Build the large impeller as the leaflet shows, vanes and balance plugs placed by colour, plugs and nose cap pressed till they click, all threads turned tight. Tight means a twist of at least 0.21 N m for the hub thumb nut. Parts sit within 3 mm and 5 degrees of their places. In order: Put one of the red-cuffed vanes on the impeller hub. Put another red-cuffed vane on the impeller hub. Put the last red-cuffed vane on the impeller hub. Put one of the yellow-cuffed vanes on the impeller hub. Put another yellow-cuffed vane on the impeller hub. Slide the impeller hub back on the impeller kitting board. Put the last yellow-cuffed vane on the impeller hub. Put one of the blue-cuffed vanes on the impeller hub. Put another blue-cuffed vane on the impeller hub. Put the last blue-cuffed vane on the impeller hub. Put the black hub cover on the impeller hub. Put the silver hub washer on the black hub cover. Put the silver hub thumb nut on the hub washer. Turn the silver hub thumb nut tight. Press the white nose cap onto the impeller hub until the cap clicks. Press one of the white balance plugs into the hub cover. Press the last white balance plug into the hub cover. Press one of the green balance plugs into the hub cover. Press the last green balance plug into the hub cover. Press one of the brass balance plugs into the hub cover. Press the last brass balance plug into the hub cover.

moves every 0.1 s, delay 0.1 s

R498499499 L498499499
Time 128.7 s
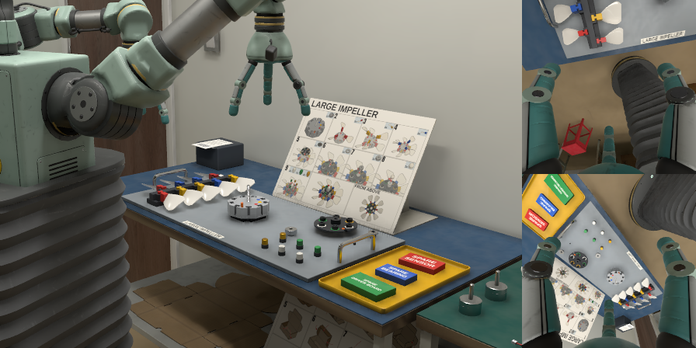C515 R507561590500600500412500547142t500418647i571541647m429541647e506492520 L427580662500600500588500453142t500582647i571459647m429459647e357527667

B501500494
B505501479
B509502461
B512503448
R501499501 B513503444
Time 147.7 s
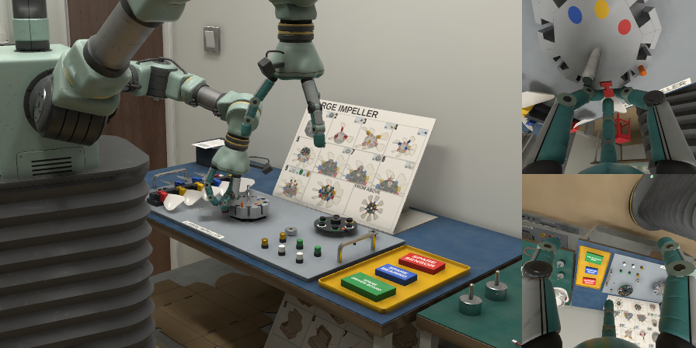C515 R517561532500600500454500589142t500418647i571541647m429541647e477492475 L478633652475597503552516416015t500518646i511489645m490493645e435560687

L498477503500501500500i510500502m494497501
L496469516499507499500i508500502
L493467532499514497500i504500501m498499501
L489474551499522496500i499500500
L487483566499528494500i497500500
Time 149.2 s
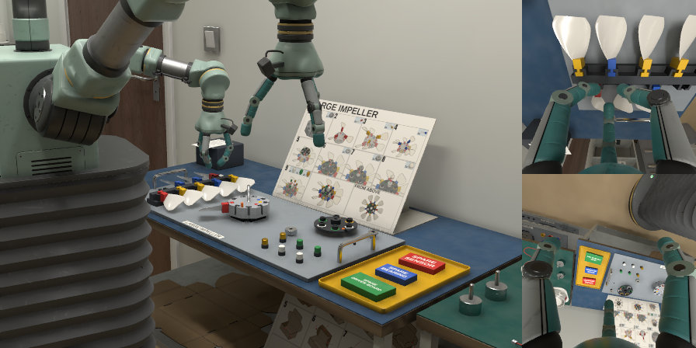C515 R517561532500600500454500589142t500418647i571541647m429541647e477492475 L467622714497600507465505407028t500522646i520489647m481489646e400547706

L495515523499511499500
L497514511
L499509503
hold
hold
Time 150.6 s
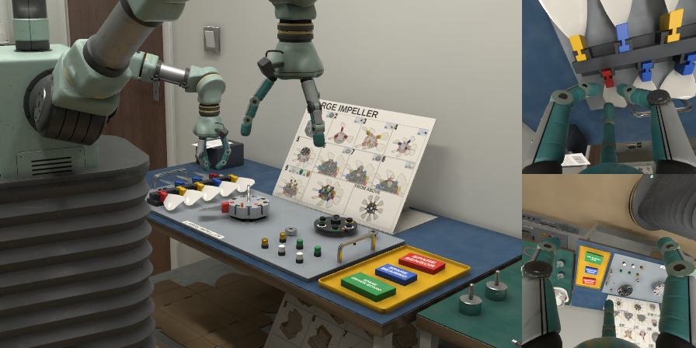C515 R517561532500600500454500589142t500418647i571541647m429541647e477492475 L466628725500600505450504413028t500522646i520489647m481489646e399550706

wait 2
L499506499
L500513499499501500500
L500517499
L500515499
L499510499500500499500
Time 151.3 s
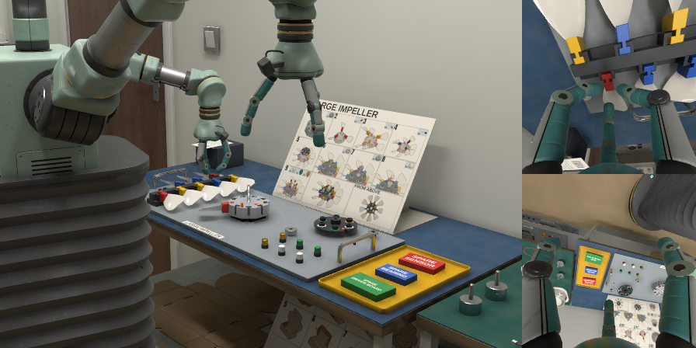C515 R517561532500600500454500589142t500418647i571541647m429541647e477492475 L466631724499600504449503414028t500522646i520489647m481489646e400552706

hold
hold
hold
hold
hold
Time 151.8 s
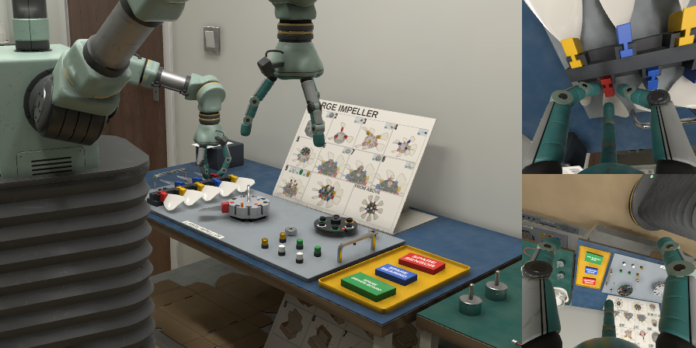C515 R517561532500600500454500589142t500418647i571541647m429541647e477492475 L466634724500600504450504414028t500522646i520489647m481489646e400554706

Lt500496500i495503499m504503500
hold
Lt500496500i495503500m504503500
Lt500496500i496502500m504503500
Lt500496500i496502500m504503500
Lt500501500i495503500m501500500
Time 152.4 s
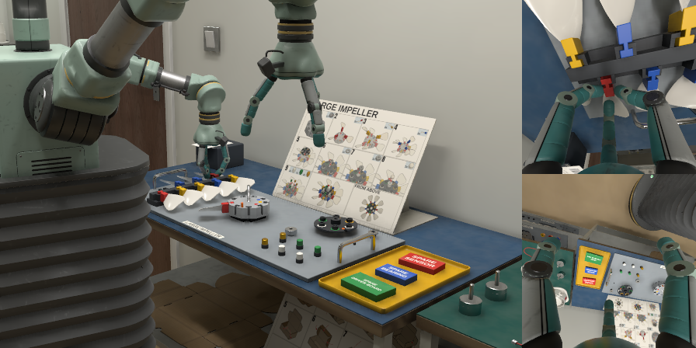C515 R517561532500600500454500589142t500418647i571541647m429541647e477492475 L466634724500600504450504414017t500517647i514492647m486492647e400554706

Lt500498499i497502499m504503498
Lt500491496i491506494m511507494
Lt500488494i488508491m513508492
L499499499i489508493m510507494
Lt500488495m503505498
Lt500488495i491509494m500505500
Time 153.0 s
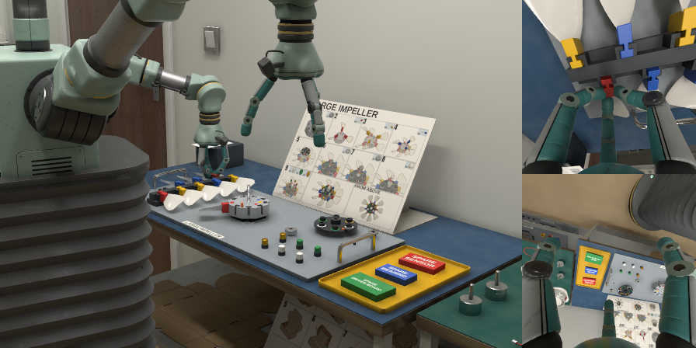C515 R517561532500600500454500589142t500418647i571541647m429541647e477492475 L466634724500600504449504414008t500516646i510493645m495495643e400554706

Li491510494
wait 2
L499488499t500488494i492511493m499506500
L499475499500499500500
L500458497500497500500
L503446491500492500500t500487493i492512493m498505499
L509444478501478501500
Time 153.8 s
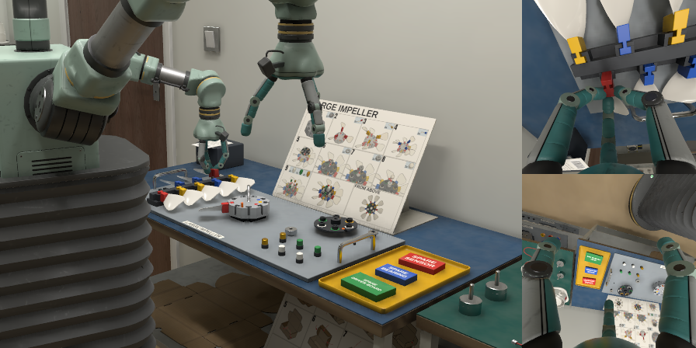C515 R517561533500600500454500589142t500418647i571541647m429541647e477492475 L466629724500600504450504413008t500516646i510493645m494496644e399551707

L516448464502462502500
L524463450502445503500t501486493i493513493m499504500
L529478440502434504500i492514492
L531490435501428505500t501484492i490515491m501505499
L532496433500426505500t501483491i489517489m503506498
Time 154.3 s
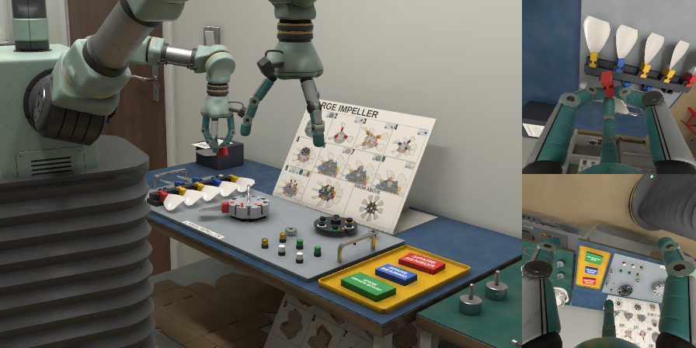C515 R517561532500600500454500589142t500418647i571541647m429541647e477492475 L473611711496600505498505400008t500516646i510493645m493496644e405542704

L531498433500425505500t501483491i488517488
L531499433499424505500t501484491
L531499433498424505500t501484491i488517489m502506498e540521478
L531499433497424504500
L530499434496425503500
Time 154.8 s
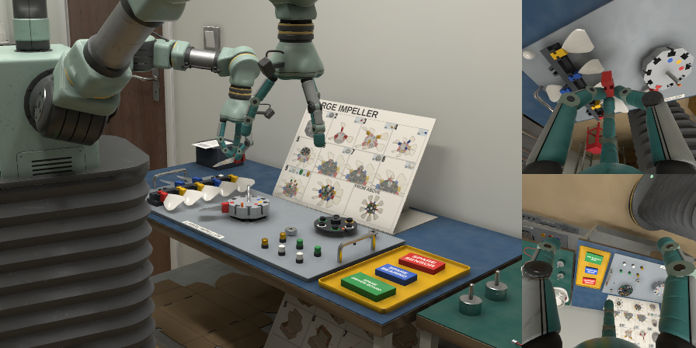C515 R517561532500600500454500589142t500418647i571541647m429541647e476492475 L486611685488599495583507444007t500516646i510493645m494496644e422545696

L529499435496427503500
L528499436495428502500t501483491i489517489m501505499e521534483
L527500437495430501500e518538483
L526507440495432500500
L524516443495435499500
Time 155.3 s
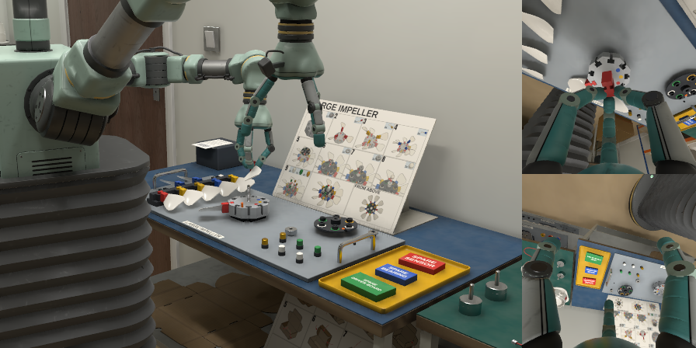C515 R517561532500600500454500589142t500418647i571541647m429541647e476492475 L498611659496598482592510537007t500516646i510494645m494497644e432557690

L519527455496448499500
L513534470497464499500
L506533485t501482491m500505499
L502527494499491499500t501485493i491514492m498503500
L499517498t501487494i493512494m498502500
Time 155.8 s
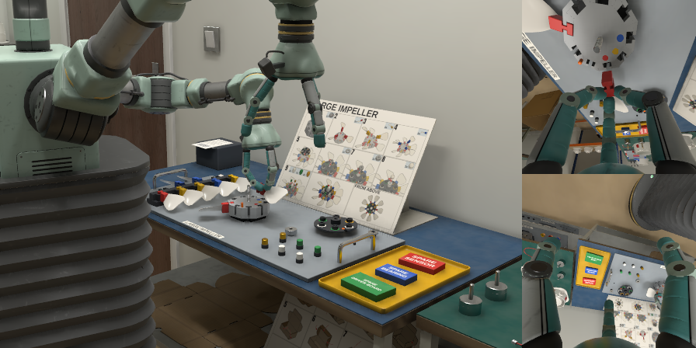C515 R518561532500600500454500589142t500418647i571541647m429541647e476492475 L506621643510597479552513585007t500516646i510494645m494497644e436572684

Lt501487494
Lt501486492
Lt501485492i492513493
hold
Lt501487493
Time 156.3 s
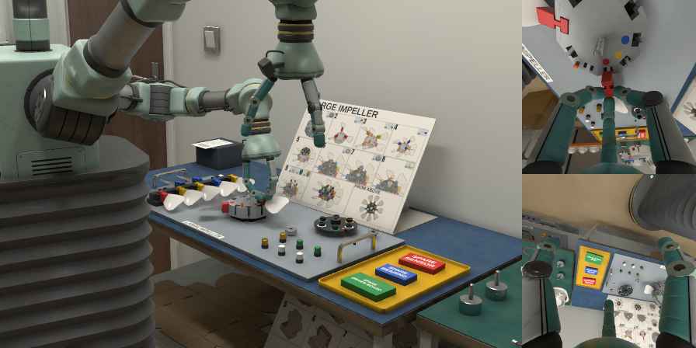C515 R517561532500600500454500589142t500418647i571541647m429541647e476492475 L506625642512597479549512586008t500516646i510493646m493496644e435575683

hold
hold
hold
L498498502
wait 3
L498501501498500500500
L498503502497500500500
